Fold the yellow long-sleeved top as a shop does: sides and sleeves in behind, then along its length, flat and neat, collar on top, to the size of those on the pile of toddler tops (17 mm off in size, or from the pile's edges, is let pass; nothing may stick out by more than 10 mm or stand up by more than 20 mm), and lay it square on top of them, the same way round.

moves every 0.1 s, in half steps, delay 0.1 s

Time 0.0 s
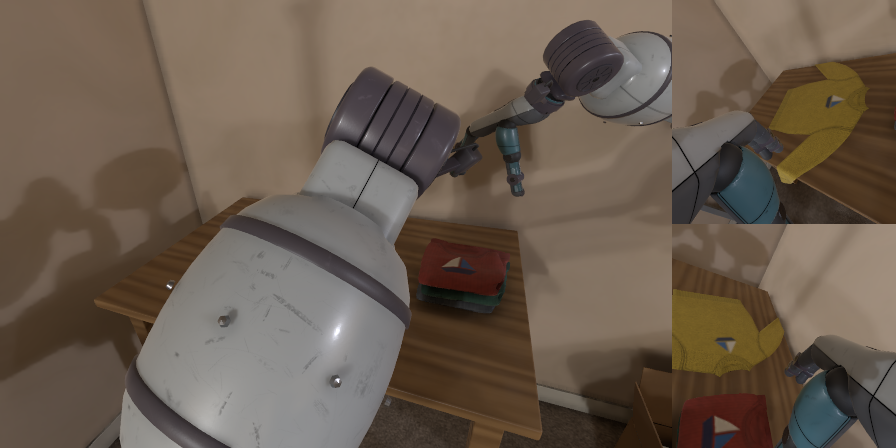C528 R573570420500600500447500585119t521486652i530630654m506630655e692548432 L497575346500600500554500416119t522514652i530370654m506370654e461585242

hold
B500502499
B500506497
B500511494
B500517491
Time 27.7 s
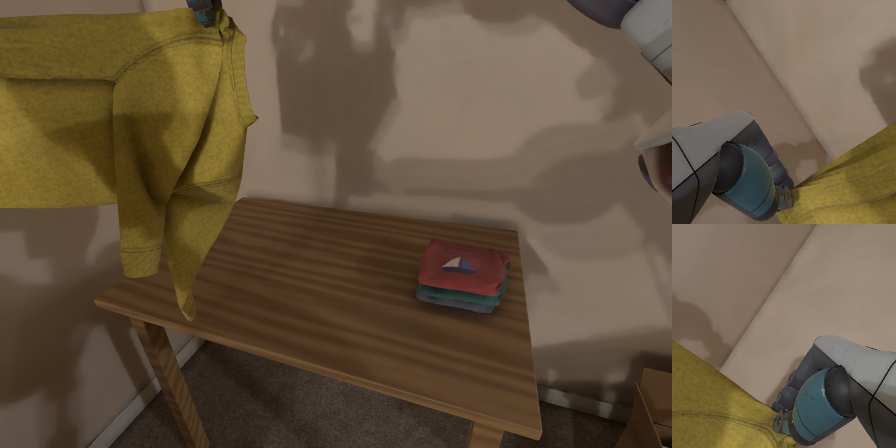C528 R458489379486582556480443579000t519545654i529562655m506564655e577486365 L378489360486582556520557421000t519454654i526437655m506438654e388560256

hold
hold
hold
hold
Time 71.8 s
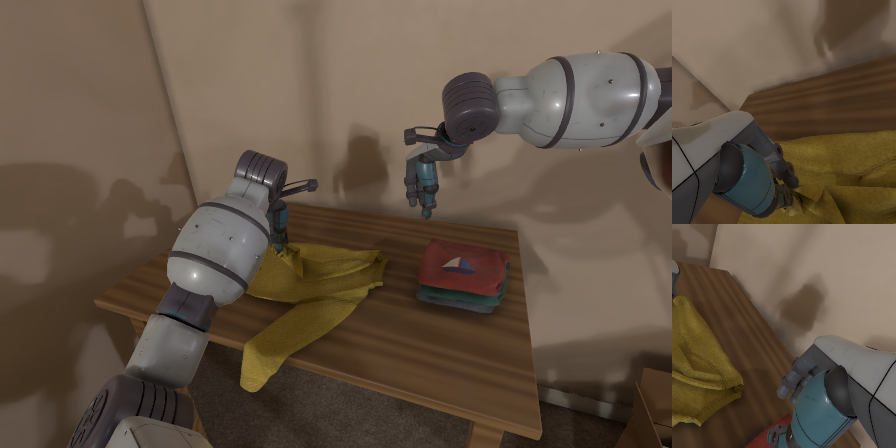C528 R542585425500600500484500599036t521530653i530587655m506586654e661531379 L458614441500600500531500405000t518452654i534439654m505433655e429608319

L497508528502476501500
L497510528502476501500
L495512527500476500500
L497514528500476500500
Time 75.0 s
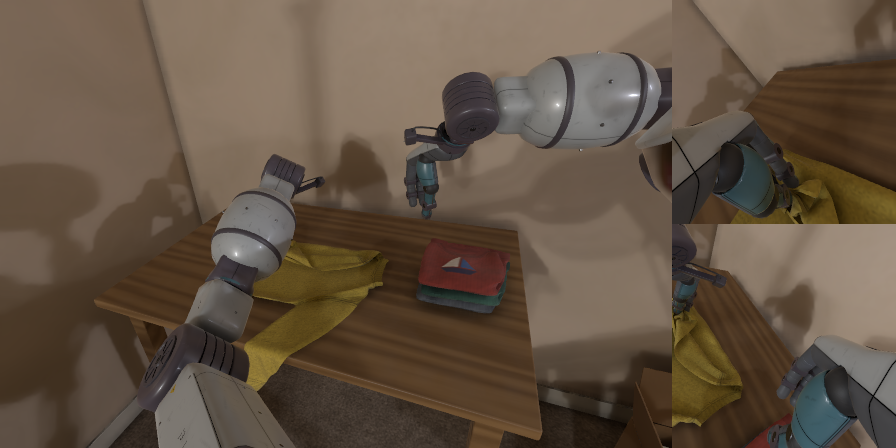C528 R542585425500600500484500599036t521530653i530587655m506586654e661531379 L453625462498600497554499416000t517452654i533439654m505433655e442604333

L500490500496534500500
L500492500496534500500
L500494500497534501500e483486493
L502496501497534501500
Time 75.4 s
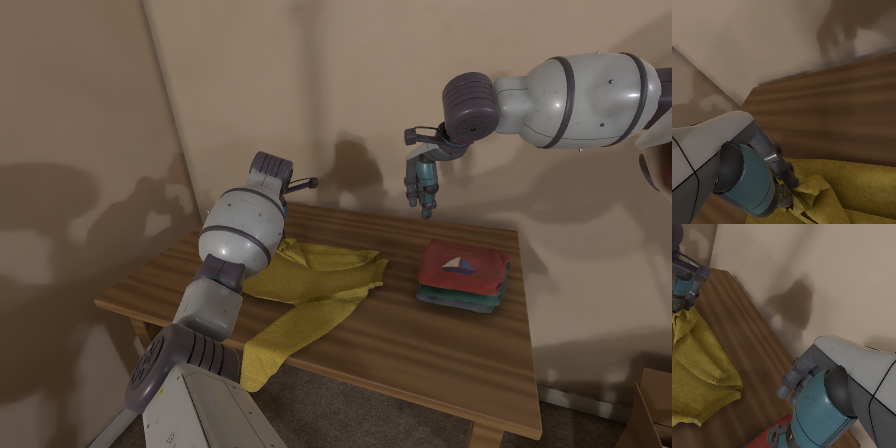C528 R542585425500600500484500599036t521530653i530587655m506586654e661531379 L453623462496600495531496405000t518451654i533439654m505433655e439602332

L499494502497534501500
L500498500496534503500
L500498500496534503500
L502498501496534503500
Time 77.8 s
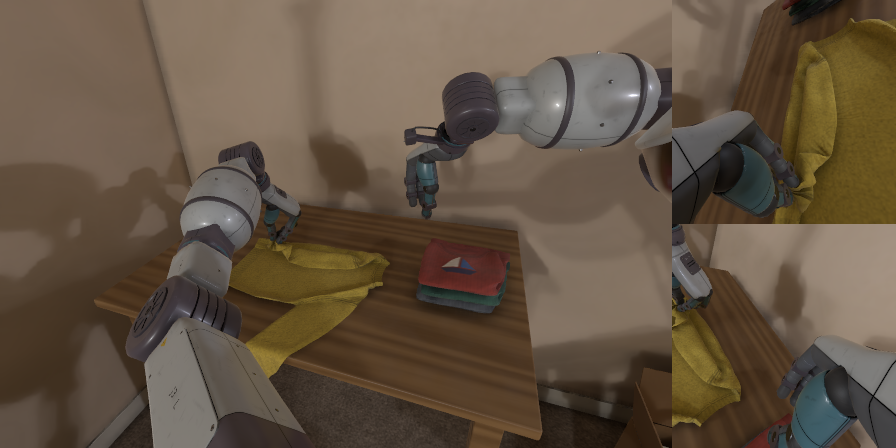C528 R542585425500600500484500599036t521530653i530587655m506586654e661531379 L452624464469593518409476466000t518451654i534439654m505433655e443587341

L500508500502534505500
L499508502501534507500
L498508499501532507500
L498508499502530505500
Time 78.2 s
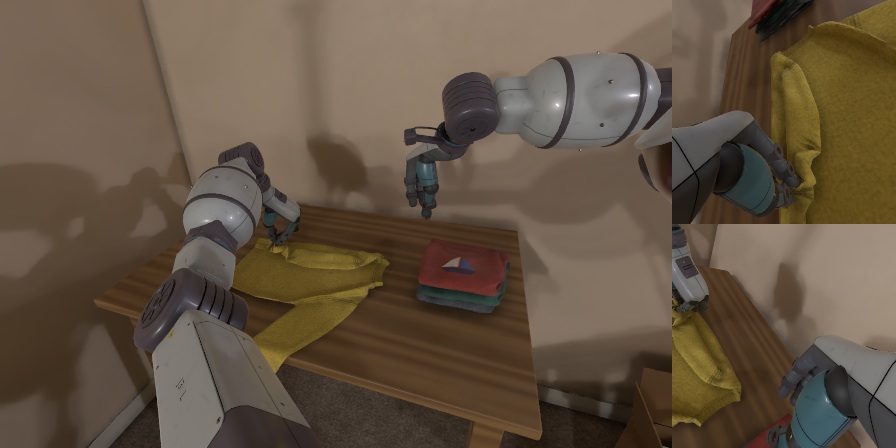C528 R542585425500600500484500599036t521530653i530587655m506586654e661531379 L452625464471592526404472490000t518451654i534439654m505433655e445585343

L498508499500524504500
L500506500501518503500
L502504501501512503500
L500504500499508502500
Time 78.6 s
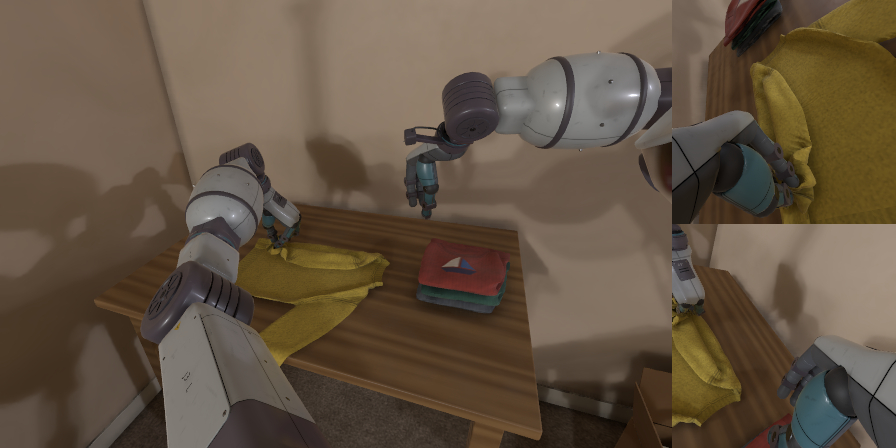C528 R542585425500600500484500599036t521530653i530587655m506586654e661531379 L452627464473591532405470506000t518451653i534438654m505433655e447584344

hold
hold
hold
L497498501502500501500t505477491i495511495m501507496
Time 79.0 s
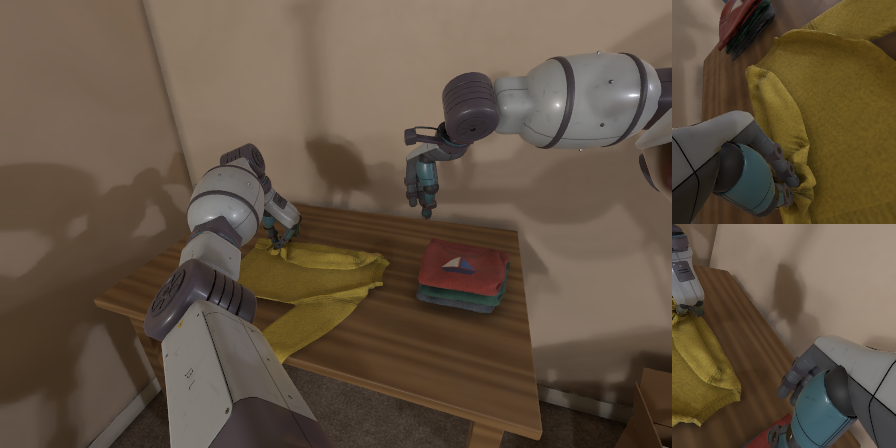C528 R542585425500600500484500599036t521530653i530587655m506586654e661531379 L452627464473591532405469508000t518451653i534438654m505433655e447584344

L495498502t504498497i497495499m501492499
L493500501t504519500i497474501m501481500
L495500502t505528501i499467502m501477500
L495498502t502531501i499476500m501482500
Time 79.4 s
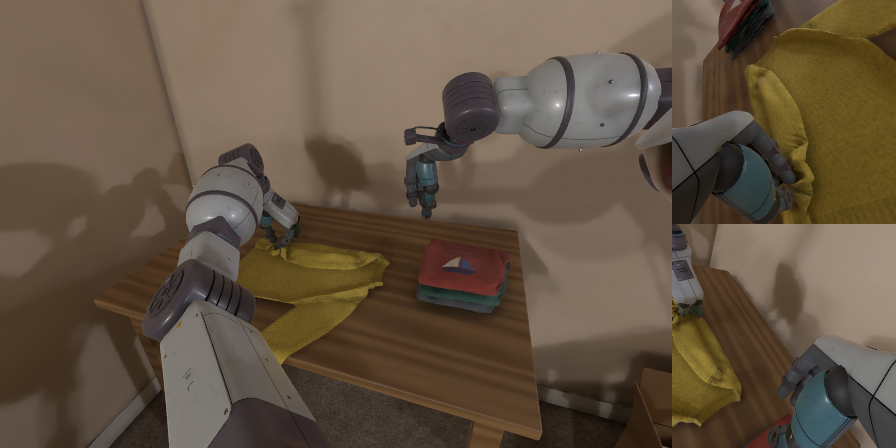C528 R542585425500600500484500599036t521530653i530587655m506586654e661531379 L451627464473590533405469508028t521465653i530416656m506416655e447584344

L495498502t500516500i500487499m500487500
L495498502
L495498502
L495498502501500498500t500499500
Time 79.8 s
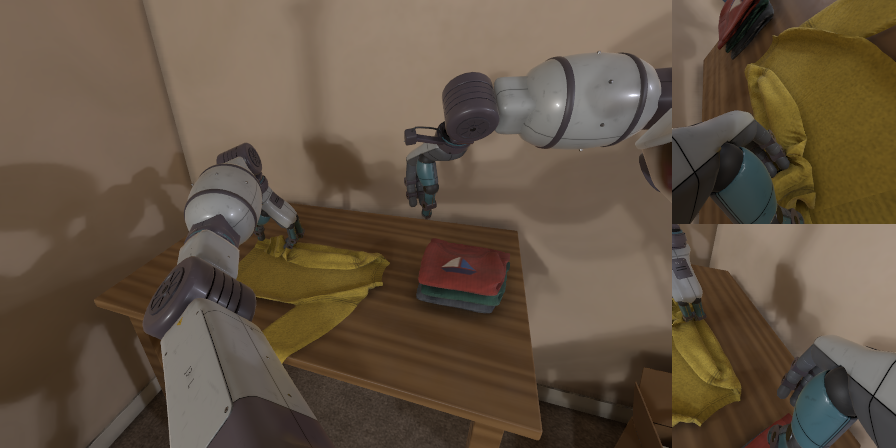C528 R542585425500600500484500599036t521530653i530587655m506586654e661531379 L449626465473590533405469508057t521481653i530404655m506404655e447583344

L493496501
L493496501
L493494501
L495494502500498500500
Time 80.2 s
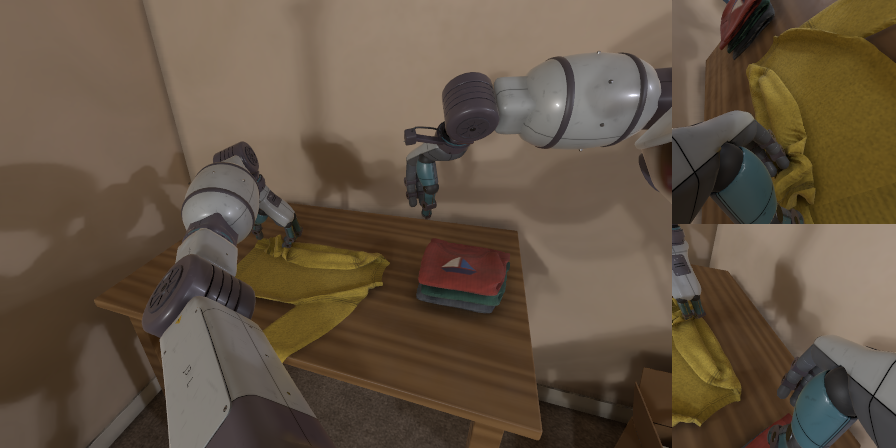C528 R542585425500600500484500599036t521530653i530587655m506586654e661531379 L448626465474590534405470508056t522480653i530403655m506404655e447582345

L493492501501498498500
L493490501499498497500
L493490501499498497500
L495488502499498497500
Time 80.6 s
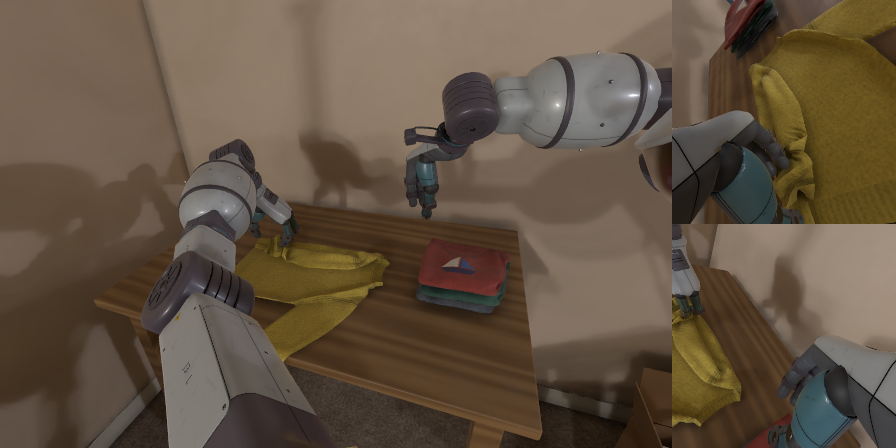C528 R542585425500600500484500599036t521530653i530587655m506586654e661531379 L447623465475591533404471506056t522480653i530403655m506404655e447580345

L493490501499498497500
L496492500501498498500
hold
hold
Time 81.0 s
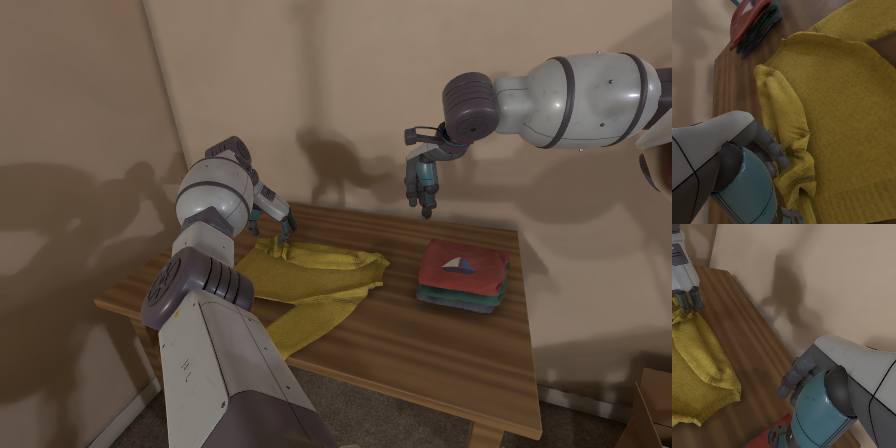C528 R542585425500600500484500599036t521530653i530587655m506586654e661531379 L446622465476591533404472505056t522480653i530403655m506404655e447580345

hold
L500500500499498502500
L500502500498494504500
L501504498497492505500
L501506498494488508500
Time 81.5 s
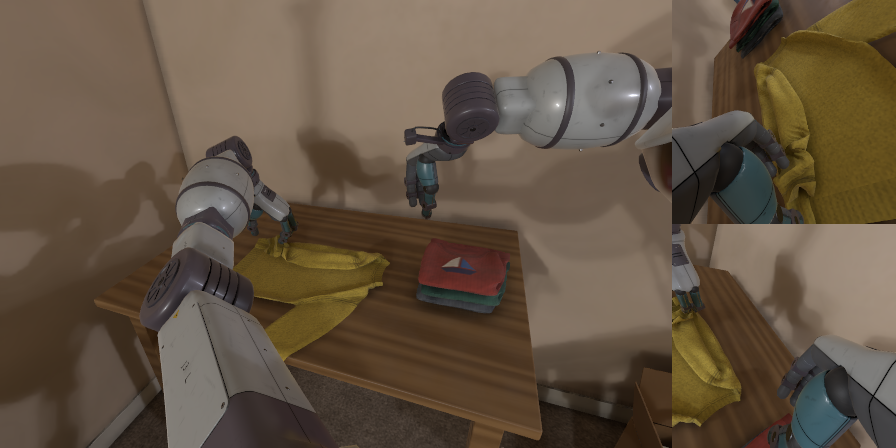C528 R542585425500600500484500599036t521530653i530587655m506586654e661531379 L446622465473591531404471503056t522480653i530403655m506404655e447580345

L502508496493484510500
L502510496491484509500
L500512496492484507500
L499512497490482506500
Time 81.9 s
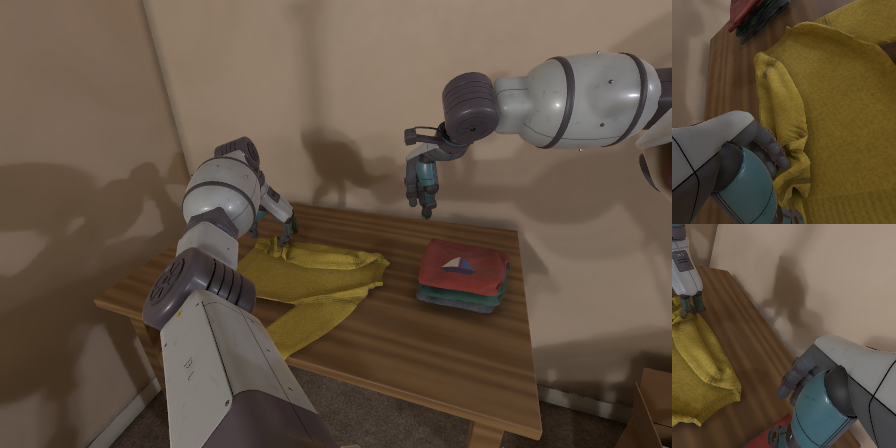C528 R542585425500600500484500599036t521530653i530587655m506586654e661531379 L445624464464591522407465494056t522480653i530403655m506404655e448579346

L498516499491484504500
L495516502493488501500
L490512502494490499500
L487506502496490500500
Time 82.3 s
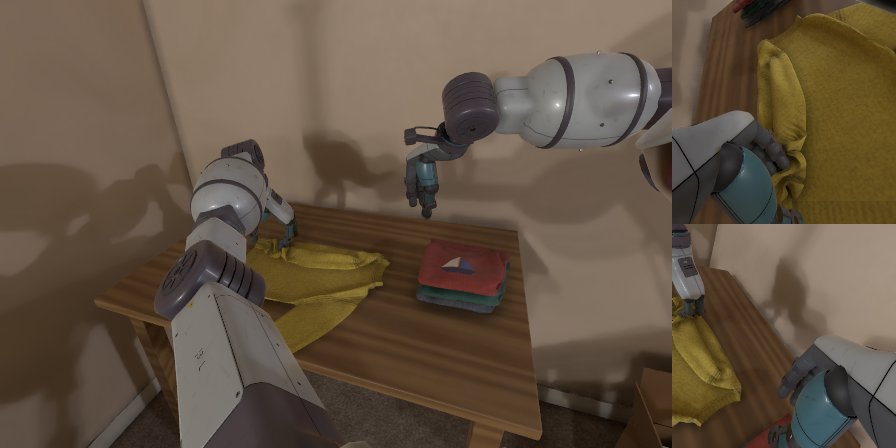C528 R542585425500600500484500599036t521530653i530587655m506586654e661531379 L444627463461591513408462486056t522480653i530403655m506404655e452577349

L486504504497490501500
L484502505498490499500i500501500
L482500508500490500500
L480502508500490500500
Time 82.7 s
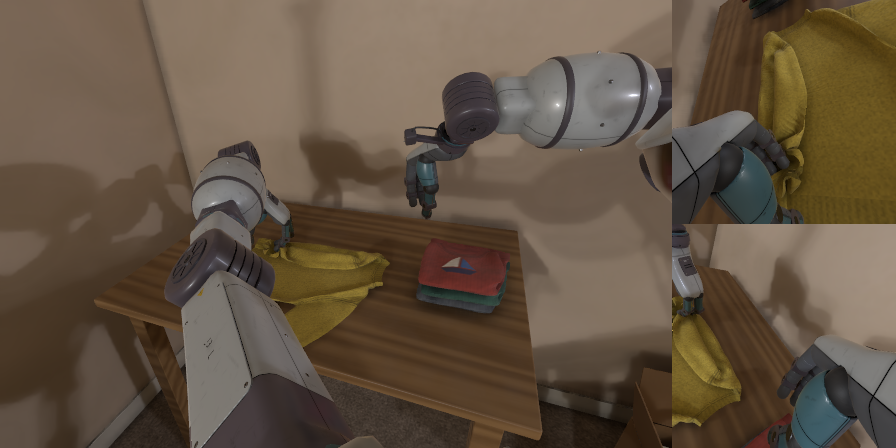C528 R542585425500600500484500599036t521530653i530587655m506586654e661531379 L441628464461592508409463480056t522480653i530404655m506404655e455574351

L482502508500490500500
L482500508499490502500
L483500507499490502500i499500500
L486500504500490500500
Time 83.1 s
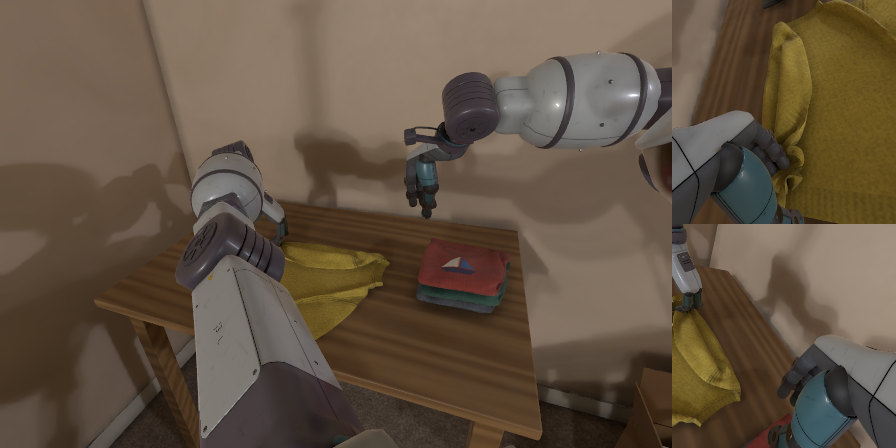C528 R542585425500600500484500599036t521530653i530587655m506586654e661531379 L437628466460592504411462474056t522480653i530404655m506404655e461568354

L486498501500492500500
L487494502500492500500
L490484502501492498500
L494480499501492498500
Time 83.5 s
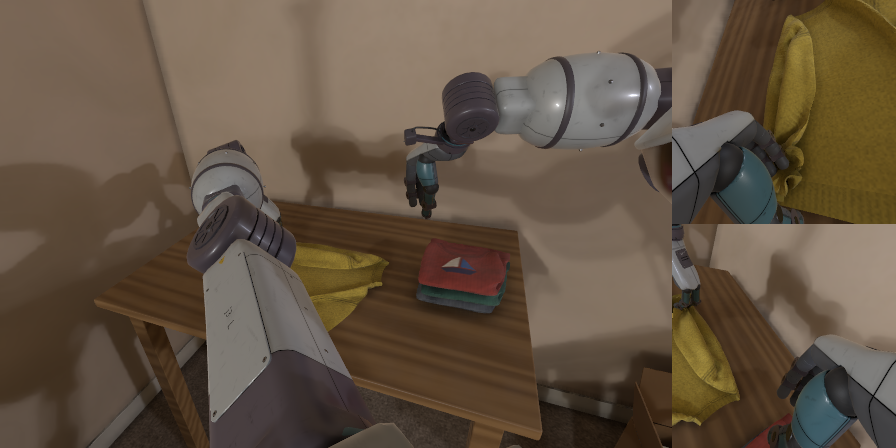C528 R542585425500600500484500599036t521530653i530587655m506586654e661531379 L434627466461592501413463468056t522480653i529404655m506403655e463564355

L493482496501494498500i501500500
L495484497502496496500
L496488500
L498492499501498498500
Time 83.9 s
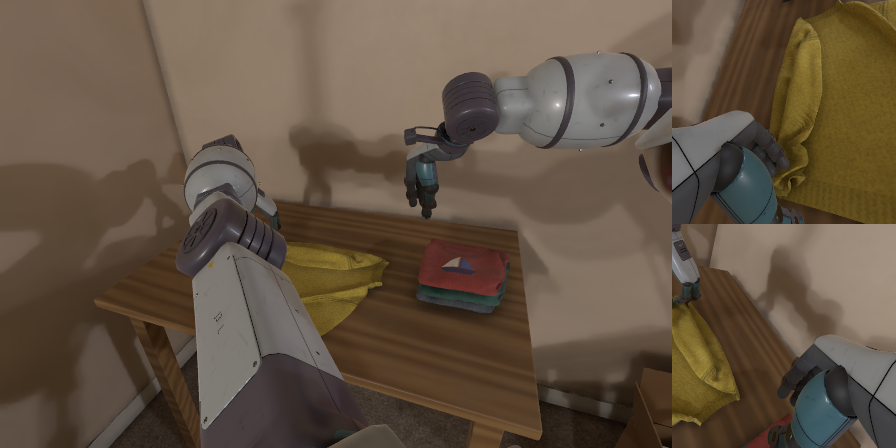C528 R542585425500600500484500599036t521530653i530587655m506586654e661531379 L433623465462593501414465464056t522480653i530404655m506403655e458565353

hold
hold
hold
L497494496501498498500
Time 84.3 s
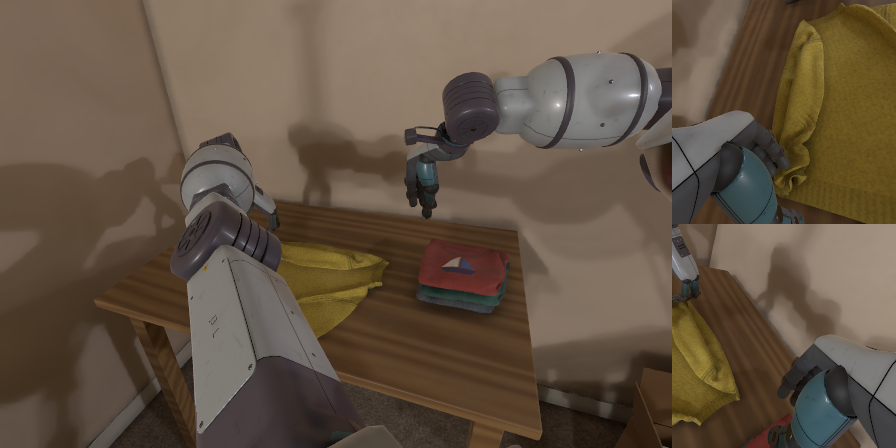C528 R542585425500600500484500599036t521530653i530587655m506586654e661531379 L433623465463593501414466463056t522480653i530404655m506403655e457566353

L497486494500496496500
L491478486499494493500
L491470484500492491500
L486466475501488489500e445512471
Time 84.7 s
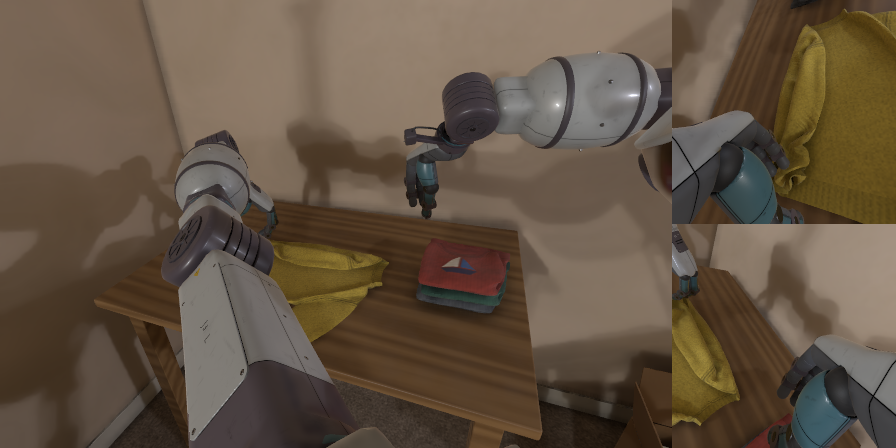C528 R542585425500600500484500599036t521530653i530587655m506586654e661531379 L432619463466594500414469460056t522480653i530404655m506403655e451568349

L485464469500486487500e438516463
L480468460501482485500e431530454
L478482452501478485500
L476486447500476487500
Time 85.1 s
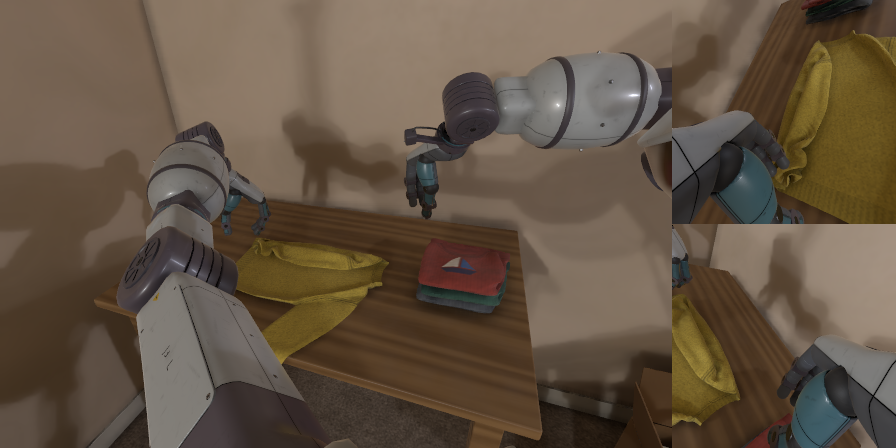C528 R542585425500600500484500599036t521530653i530587655m506586654e661531379 L429612456475597497417477450056t522480653i530404655m506403655e437575339

L477488440500476487500
L478490439502474488500
L477492438504474488500
L477494438504474488500
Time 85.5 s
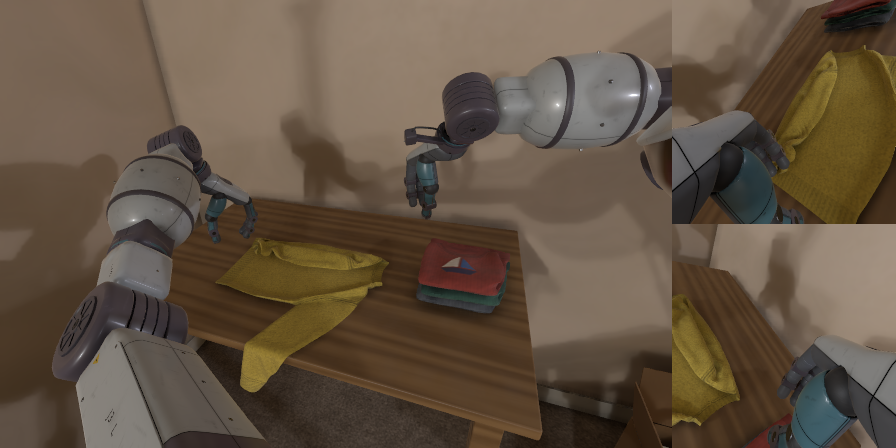C528 R542585425500600500484500599036t521530653i530587655m506586654e661531379 L425610443484599495426485435056t522480653i530404655m506403655e423585324

L478496439503474490500
L480500440503474490500
L481500442503474490500
L480502444503474490500
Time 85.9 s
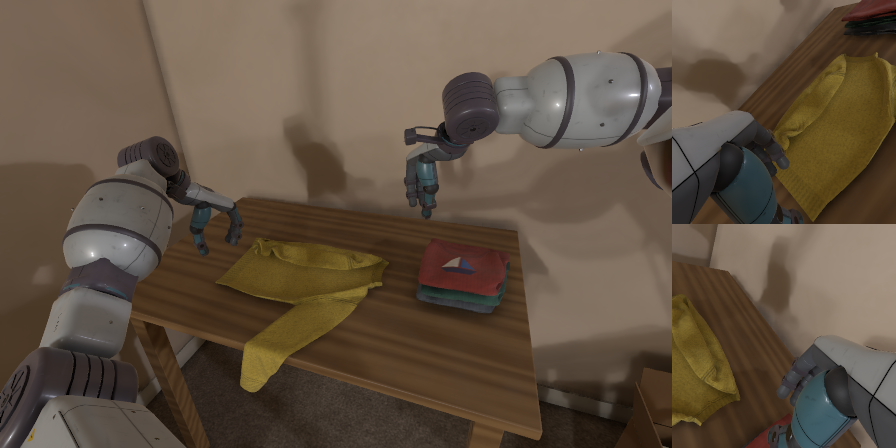C528 R542585425500600500484500599036t521530653i530587655m506586654e661531379 L421609430492600496439492421056t522480653i530404655m506403655e413594308

L479502446504474493500e461520425
L482504449504476493500
L484504453504478493500
L487504461503482495500
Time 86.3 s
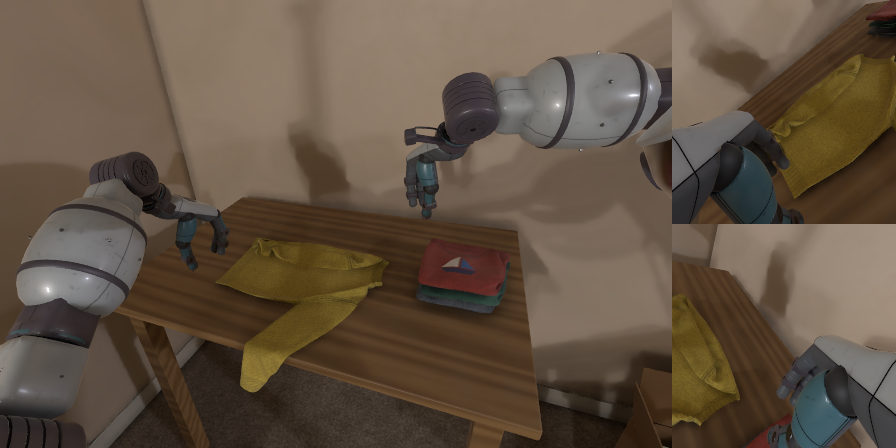C528 R542585425500600500484500599036t521530653i530587655m506586654e661531379 L418610418498600498455498411056t522480653i530404655m506403655e406598292

L488504471502486496500
L494504481501492498500
L497502489500494500500
L498502495
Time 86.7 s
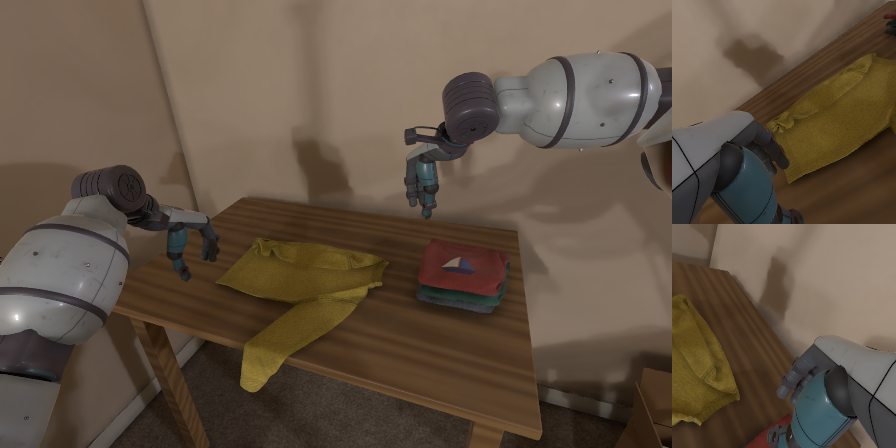C528 R542585425500600500484500599036t521530653i530587655m506586654e661531379 L416610413500600500463500407056t522480653i530404655m506403655e403599286

hold
hold
hold
R495502502 L502500505
R490504502500502500500 L504500514
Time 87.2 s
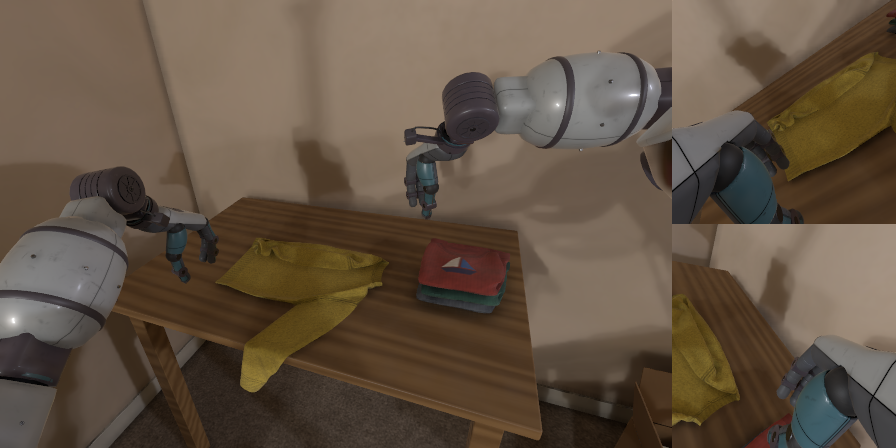C528 R542585425500600500484500599036t521530653i530587655m506586654e660531379 L416610412499600500464500407056t522480653i530404655m506403655e403599286

R482506504498504499500 L508500523
R474510506498506499500 L512500533500498500500
R465514506498508499500 L515500544498498499500
R460518508499512502500 L519500553498498499500
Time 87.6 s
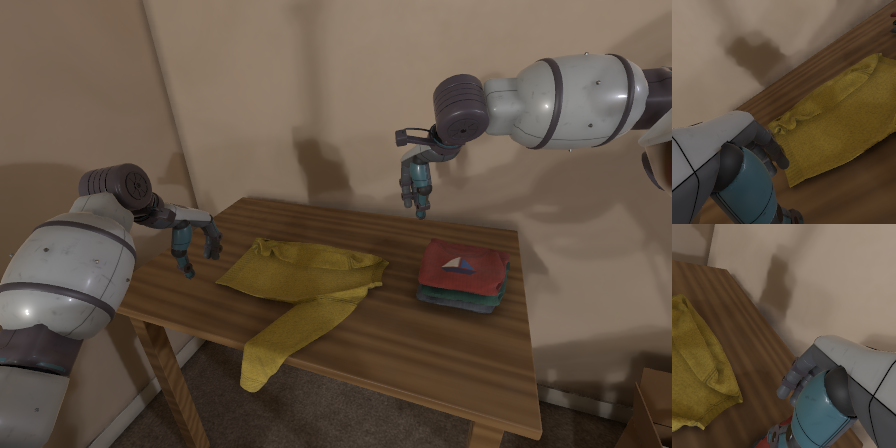C528 R538587426500600499488501599036t521530653i530587655m506586654e654531382 L417610418500600499465499406056t522480653i530404655m506403655e406599293

R453520511499514502500e446498521 L523500560497496501500
R449524511498514499500 L523500562
R448526513496514498500 L522498561499498502500
R448530513497516501500 L523502560499498502500
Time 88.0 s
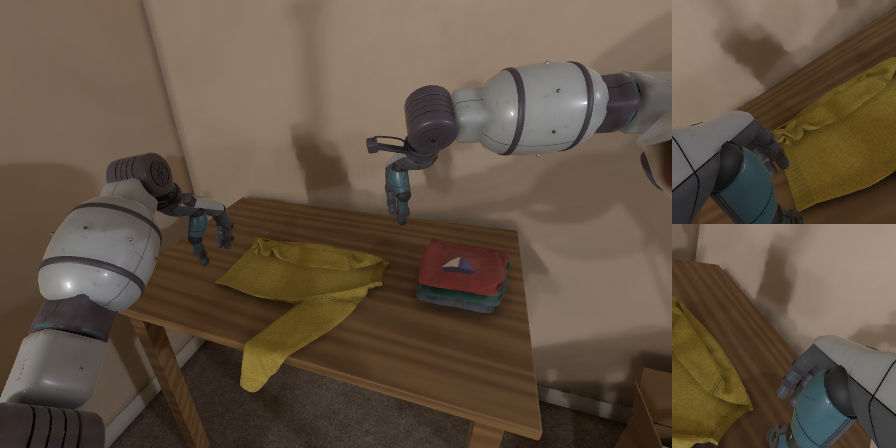C528 R527591428500600497498503600036t521530653i530587655m506586654e641532387 L422610431500600497467497406056t522480653i530404655m506403655e413597306

R450530514497516501500 L523500558499496502500
R450530514497516501500e432506516 L523500555496496503500
R447532515497518501500 L523504555496496503500
R444532515497518501500 L523508558
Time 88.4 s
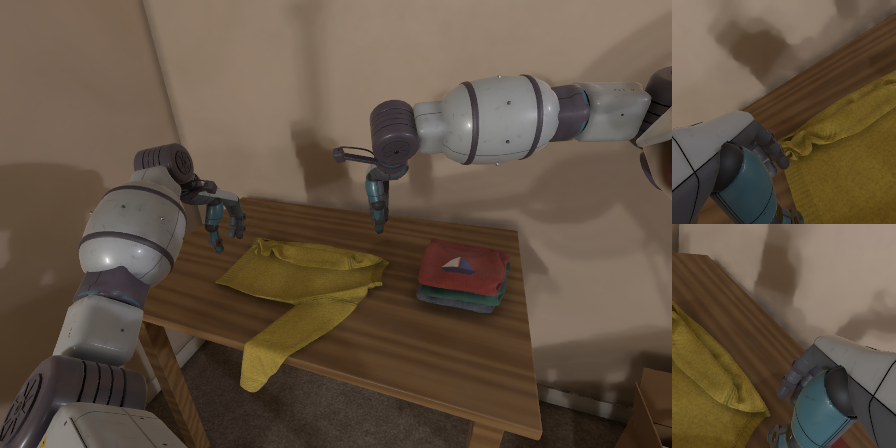C528 R516598431499600494511506599036t521530653i530587655m506586654e626534390 L427610443499600494469494405056t522480653i530404655m506403655e421593319

R444538515496520500500 L525516559496496503500
R445540518495520502500 L526522557496496503500
R450542517495520502500e428522507 L523526551496498503500
R456544515496520503500e436522505 L518530539
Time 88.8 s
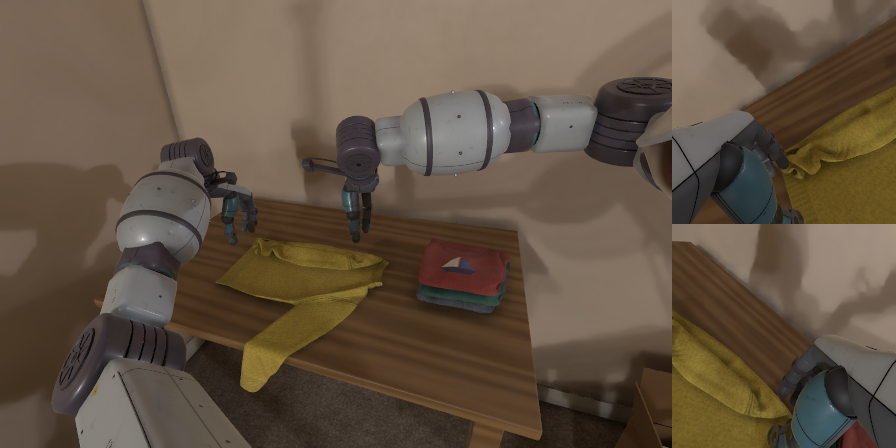C528 R504606435498599490525510596036t521530653i530587655m506586654e610540392 L432614455498600491472491405056t522480653i530404655m506403655e430589330

R465544511497520501500e449524502 L510530524499498502500
R477544508497518501500 L504532509
R486538506499514502500 L501530503
R491534504499512502500 L500530500
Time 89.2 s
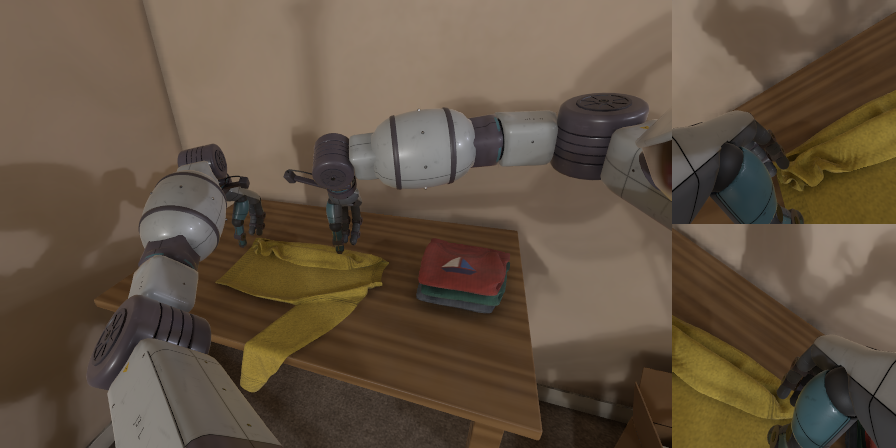C528 R498615437496599488537513592036t521530653i530587655m506586654e602544393 L434620460498599490473489404056t522480653i530404655m506403655e433589332

R496524503499508502500 L500522500
R497516501500504500500 L502514501
R498506499
hold
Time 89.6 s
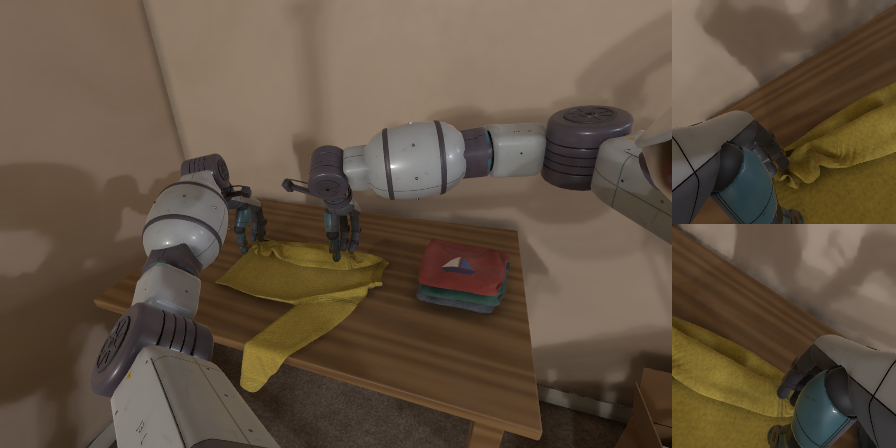C528 R496620437494599487543514589036t521530653i530587655m506586654e599548393 L434625460498599490472490404056t522480653i530404655m506403655e434592332

R500500500
hold
hold
hold
L498504499
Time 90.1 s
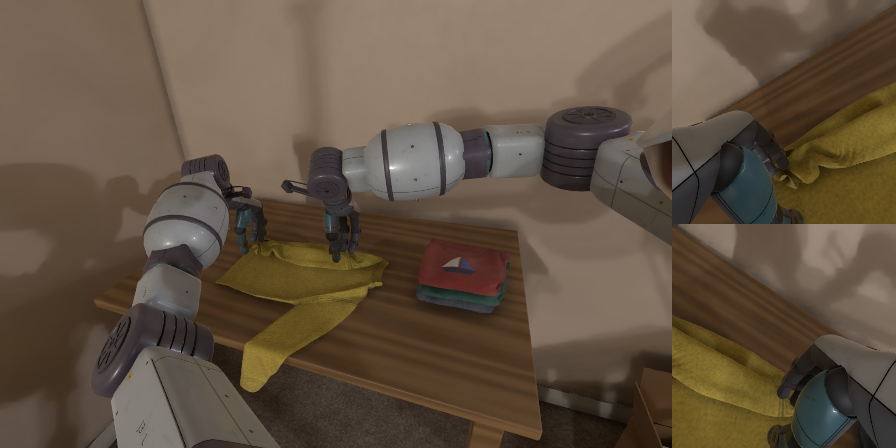C528 R496621437494599487543514589036t521530653i530587655m506586654e599548393 L434625460498599490472490404056t522480653i530404655m506403655e434592332

L499506497
L501506498
L500506500
L500508500
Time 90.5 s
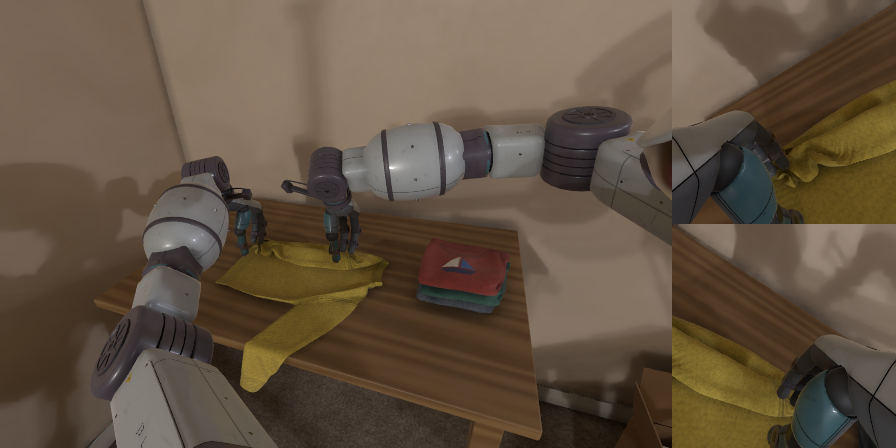C528 R496621437494599487543514589036t521530653i530587655m506586654e599548393 L434626460498599490472490404056t522480653i530404655m506403655e434593331

L500508500
L500506500
L500506500
L500506500
